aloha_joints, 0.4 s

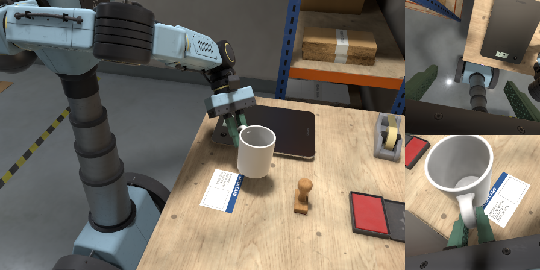R joints 99 17 -121 93 -115 86 -50, 531 -165 989, 42 -49 -77, -75 -66 1, 14. L joints 116 30 -92 80 111 -105 52, 481 165 1258, 0 0 -100, 0 -100 0, 110. Torso joints 353. Camera 603 -814 1503, -20 77 -61, 97 25 0
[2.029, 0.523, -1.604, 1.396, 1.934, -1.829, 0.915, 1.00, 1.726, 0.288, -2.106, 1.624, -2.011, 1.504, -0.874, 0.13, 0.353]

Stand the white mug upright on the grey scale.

[2.029, 0.524, -1.603, 1.397, 1.934, -1.829, 0.916, 1.00, 1.731, 0.158, -2.096, 1.621, -2.075, 1.398, -1.003, 0.00, 0.353]
